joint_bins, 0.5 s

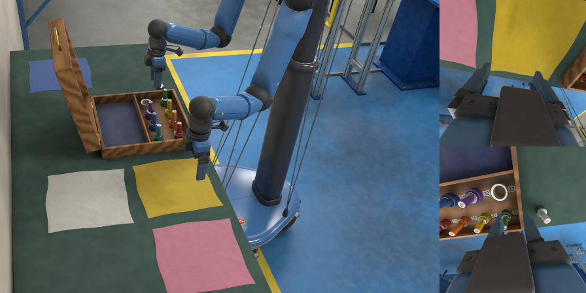R joints -17 9 105 0 -113 18, 459 -97 112, 1 1 -100, 0 -100 -1, 43. L joints 30 17 98 0 -115 -30, 466 435 132, 0 0 -100, 0 -100 0, 94. Torso joints 780. Base. Camera 893 1482 1162, -33 -69 -64, -93 34 11

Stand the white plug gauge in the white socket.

165 98 152 128 133 91 118 128 128 128 128 128 128 255 128 128 128 128
